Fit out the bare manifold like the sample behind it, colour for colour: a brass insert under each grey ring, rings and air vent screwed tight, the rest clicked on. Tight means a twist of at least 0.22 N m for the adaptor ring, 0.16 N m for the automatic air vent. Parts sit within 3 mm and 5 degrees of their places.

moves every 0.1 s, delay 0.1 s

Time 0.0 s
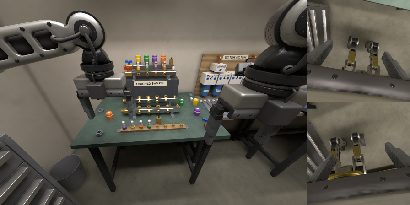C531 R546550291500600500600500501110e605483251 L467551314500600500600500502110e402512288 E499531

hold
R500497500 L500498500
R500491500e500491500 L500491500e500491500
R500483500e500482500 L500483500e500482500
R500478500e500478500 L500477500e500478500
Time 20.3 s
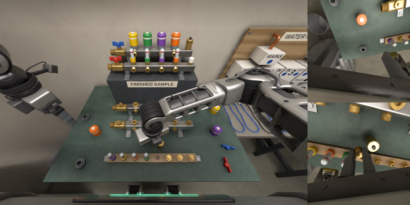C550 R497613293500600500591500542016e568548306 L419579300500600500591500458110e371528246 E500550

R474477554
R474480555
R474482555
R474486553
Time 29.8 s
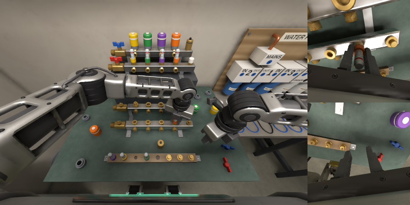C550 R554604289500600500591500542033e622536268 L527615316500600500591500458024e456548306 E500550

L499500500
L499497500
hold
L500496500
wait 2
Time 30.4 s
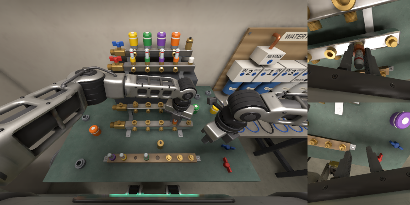C550 R554603289500600500591500542033e622536267 L527614315500600500591500458024e456548306 E500550

L499498500
L499500500500500500510
hold
L500498499
L500488499e500489503
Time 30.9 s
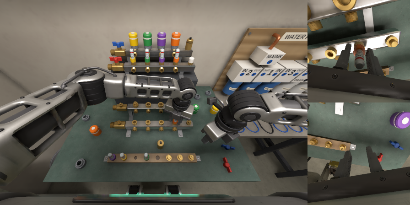C550 R554603289500600500591500542033e622536267 L526614315500600500591500458034e456548306 E500550

L500476500e499484504
L499468500
R499501500 L497466498
R491505498 L485475493
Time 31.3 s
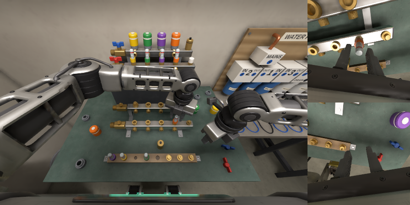C550 R554604289500600500591500542033e622536267 L526603315500600500591500457034e455543307 E500550

R481510496 L471487487500500500503
R473513495 L457498482
R469515493 L447504477
R468515491e473515532 L443509474e445501493
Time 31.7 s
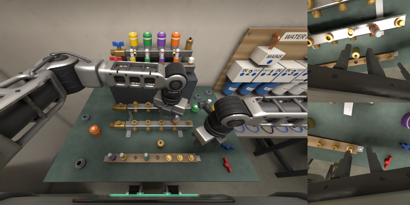C550 R545608287500600500591500542033e617539275 L512598309501600500591500458034e442540308 E500550

R467514490 L442512474500500501504
R468514490 L442514475
R468514489 L442515475
R468514488 L443517474
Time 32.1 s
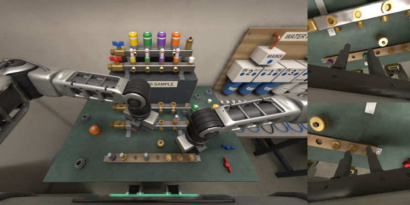C550 R531614283500600500591500542033e604547288 L486603298500600501591500458038e418541303 E500550

R469514489 L444517475
R474513491 L449517477
R479511492 L456517478e459499462
R489506495 L469520480e474501471
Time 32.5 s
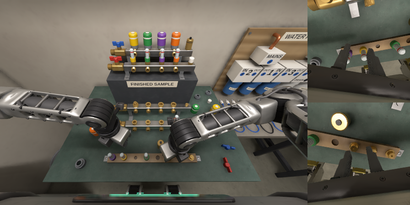C550 R519620279500600500591500542033e590556295 L463610287500600501591500458038e394543288 E500550

R497502499 L482523481
L490524483
L492521485
L495512491
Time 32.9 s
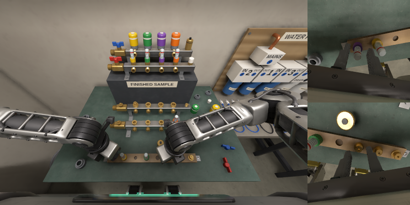C550 R517622278500600500591500542033e586558296 L455621279500600500591500458038e386546278 E500550

hold
hold
hold
R500507500
R501513500
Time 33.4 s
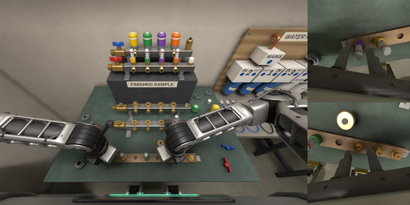C550 R517622278500600500591500542033e586558296 L454622278500600500591500458038e385547276 E500550

R501514500
R500512500
R500508500
R500504500500500500467
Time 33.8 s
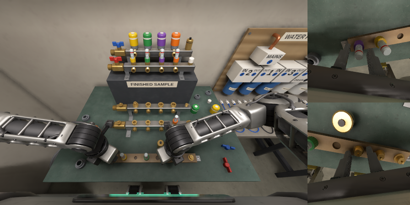C550 R517627278500600500591500542033e586561295 L454622278500600500591500458038e385547277 E500550

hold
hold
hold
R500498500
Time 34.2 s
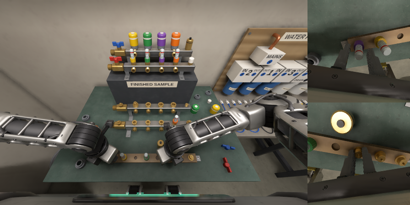C550 R517628278500600500591500542016e586561295 L454622278500600500591500458038e385547277 E500550

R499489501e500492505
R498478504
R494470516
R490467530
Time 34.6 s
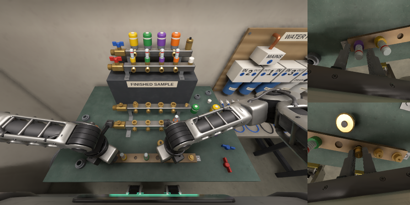C550 R516622279500600500591500542017e586558296 L454622278500600500591500458038e385547277 E500550

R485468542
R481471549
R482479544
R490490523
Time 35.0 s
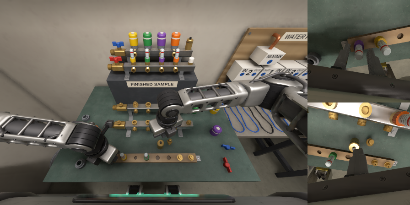C550 R509608298500600500591500542000e582549301 L454622278500600501591500458038e385547277 E500550

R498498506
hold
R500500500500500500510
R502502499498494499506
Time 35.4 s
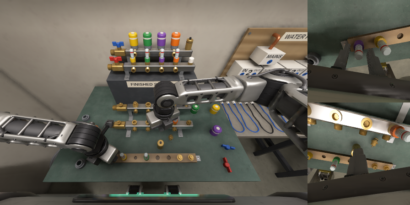C550 R508607302500600500591500542003e580547303 L454622278500600500591500458038e385547277 E500550

R506506498497486498500
R510510496495475496507
R512512495493464494513
R513512496492458491500
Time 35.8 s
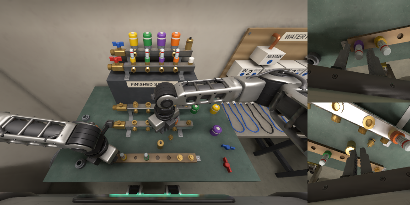C550 R511610300505600494575500566015e580547303 L454622278500600500591500458038e385547277 E500550

R513512498493455489506
R513511498495453488500
R513509500498453487506e478490508
R512509502500453487500
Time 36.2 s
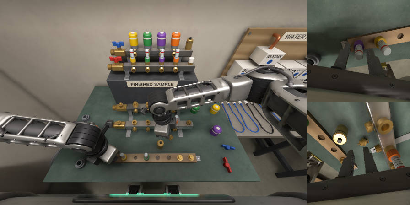C550 R517615299526596496516500599027e574546305 L454622278500600500591500458038e385547277 E500550

R510509503502453487506
R508508503504453488500
R507507504506454489505
R505508504508455490500e482490503
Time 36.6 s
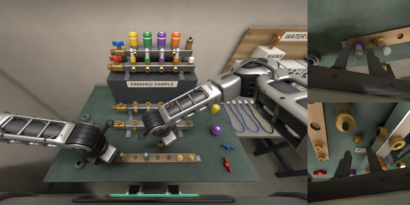C550 R521619301538589524447499585038e565542308 L454622278500600500591500458038e385547277 E500550

R503508505509457492503e484488503
R501506504508464494500
R500504503506474496500
R500503501503485498500
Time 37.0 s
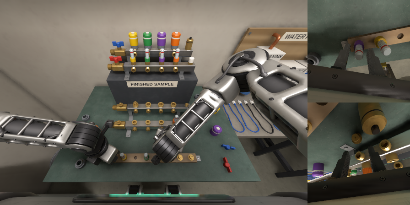C550 R522622302524581554408500540041e558538309 L454622278500600500591500458038e385547277 E500550

R500501500501494500500
R500500500
hold
hold
R500507500
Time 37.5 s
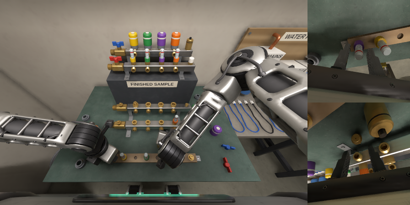C550 R522622303519580558405500531041e557537309 L454622278500600500591500458038e385547277 E500550

R500518501e500515498
R499521501e502522496
R500517500e504520496
R500510500e505515496
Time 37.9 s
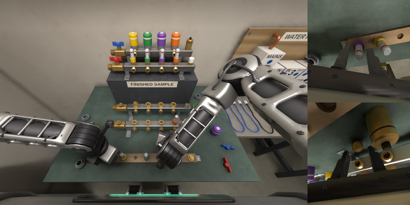C550 R522628303519580558405500531041e558542308 L454622278500600501591500458038e385547277 E500550

R500505500500500500460e506510497
Re504506498
hold
hold
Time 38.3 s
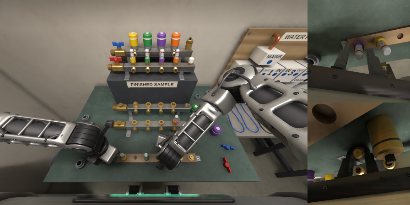C550 R522631303519579558405500531023e560547307 L454622278500600501591500458038e385547277 E500550

hold
R500496500499501500500
R501489499497502501500
R502489497492508504500
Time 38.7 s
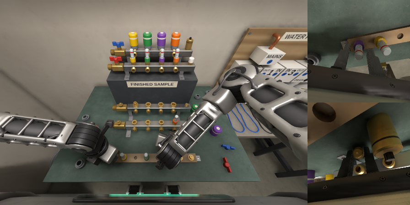C550 R522630303519580557405500532023e560547307 L454622278500600500591500458038e385547277 E500550

R503496494484515507500
R504501491479520511500
R503502490477523514500
R502501489477524517500
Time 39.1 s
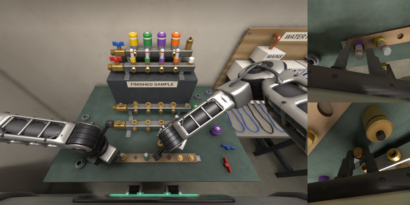C550 R524628299519594530416499554023e571543306 L454622278500600500591500458038e385547277 E500550

R500501490478524519500
R499501491481524521500
R498500493483524523500
R498500496485523524500
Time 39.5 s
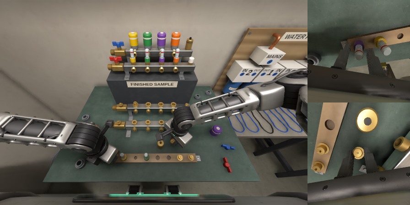C550 R524629295493600496442500581023e591544299 L454622278500600500591500458038e385547276 E500550

R497500498487522524500
R497500500491519521500
R497500502495514516500
R498500502497508509500
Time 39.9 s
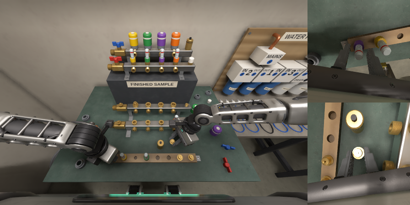C550 R522628295458590487470500595023e607548285 L454622278500600500591500458038e385547277 E500550

hold
R499500500500501501500
hold
R500500500
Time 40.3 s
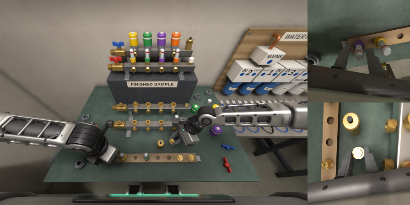C550 R522628295452587488475500597023e610549282 L454622278500600500591500458038e385547277 E500550

R500502500500499501500
R499504500499499503500
R499506499499500503500
R500507499
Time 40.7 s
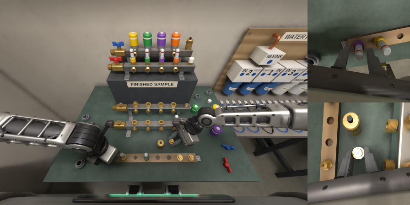C550 R522630295450586487474500597023e610549281 L454622278500600500591500458038e385547277 E500550

R500506500
R500504500
R500502500
R500502500500500500515
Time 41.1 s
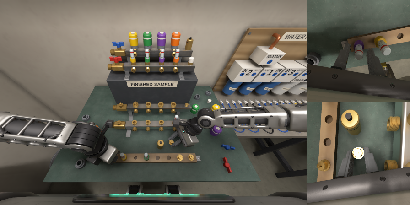C550 R522631295449585487475500597023e610551281 L454622278500600501591500458038e385547277 E500550

hold
hold
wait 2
R500497500
R500491499
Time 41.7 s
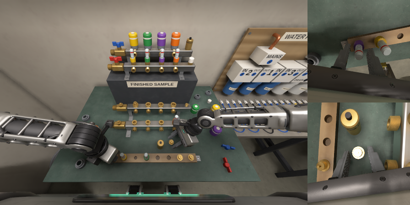C550 R522632295449585487475500597038e610551281 L454622278500600500591500458038e385547277 E500550

R500481500e504487501
R500473500e504484501
R500478500e504489499
R500490500e502496499
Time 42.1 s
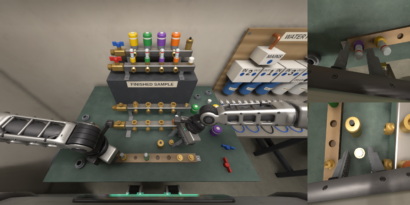C550 R522624295449585487475500597038e611546281 L454622278500600500591500458038e385547277 E500550

hold
hold
R500501501500510496500
R499501502501520492500
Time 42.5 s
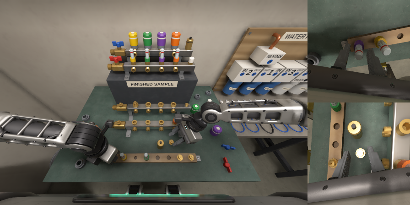C550 R522621295449585487475500597038e612545281 L454622278500600500591500458038e385547277 E500550

R499501502501528489500e497517496
R500502503499534487500e494533492
R502502503497539485497e486534499
R503501502494544483500
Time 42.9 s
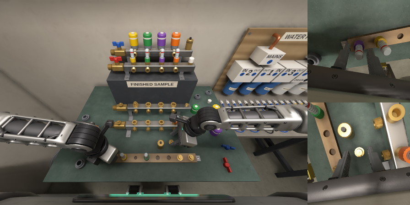C550 R521622296462592505514501599038e610552279 L454622278500600501591500458038e385547277 E500550

R502501501491547484500
R502501499489547486500
R501501497489540488500
R500500497491530492500
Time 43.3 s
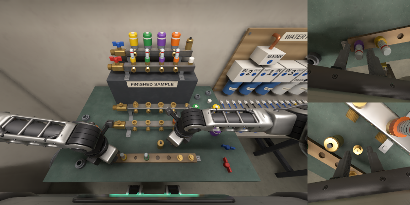C550 R522623296491599508573501568035e599562285 L454622278500600500591500458038e385547277 E500550

R500500498494519496500
R500500499497508498500
hold
R500500500
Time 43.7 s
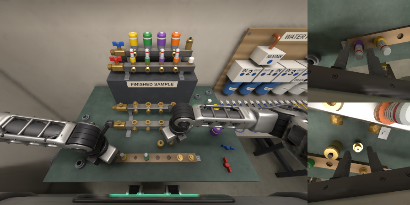C550 R522623295500600500591500542035e594565287 L454622278500600500591500458038e385547277 E500550

hold
R500504500500500501500
R499511500
R499514500
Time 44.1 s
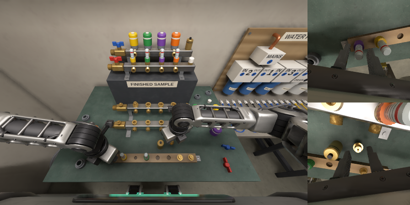C550 R522624295500600500591500542035e594566287 L454622278500600500591500458038e385547277 E500550

R499514500
R500510500
R500505500
R500502500501500500465
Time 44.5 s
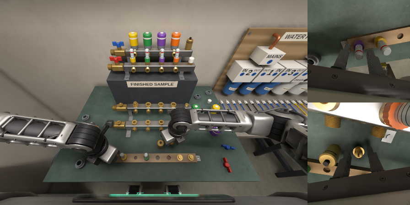C550 R522629295500600500591500543035e593568286 L454622278500600500591500458038e385547277 E500550

hold
hold
hold
R499494500
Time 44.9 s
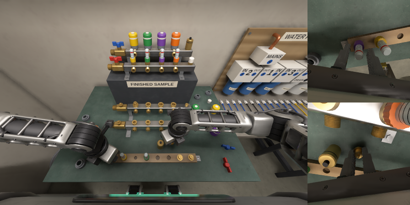C550 R522629295500600501590500543016e593568286 L454622278500600500591500458038e385547277 E500550

R498482502
R493469510
R485461520
R478459530e476480526
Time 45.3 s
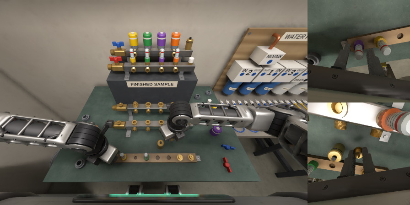C550 R520620298499600501590500543016e592566288 L454622278500600500591501458038e385547277 E500550

R472462538
R469467543
R467473546
R467480548
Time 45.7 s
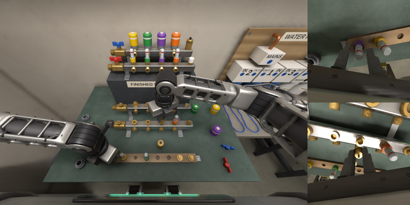C550 R507604315500600500590500543016e580558299 L454622278500600501591501458038e385547277 E500550

R468487548
R474495541
R481503531
R489506520
